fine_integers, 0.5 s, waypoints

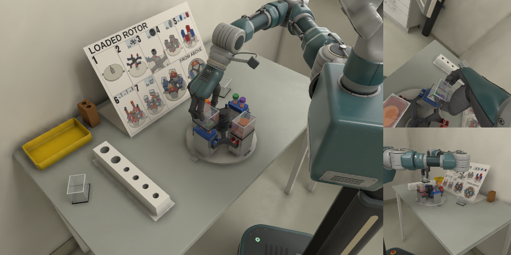R 381 -122 967, 0 0 -100, 51 86 0, 41, tips 15 19 124, 23 75 125, 6 75 125, -10 43 56, -22 42 51. Base. Camera 263 551 1583, 17 -69 -71, -97 -23 -1
38090,-12177,96651,-8280,-30268,34,4053,1516,1908,12409,2347,7461,12509,617,7459,12474,-976,4275,5576,-2196,4195,5066,0,0,0

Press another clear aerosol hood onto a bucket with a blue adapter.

38084,-12233,93103,-8240,-30251,-8,2584,1714,4195,11898,2240,6298,12299,584,6393,12183,-987,4297,5569,-2128,4114,5133,-5,-8,-1
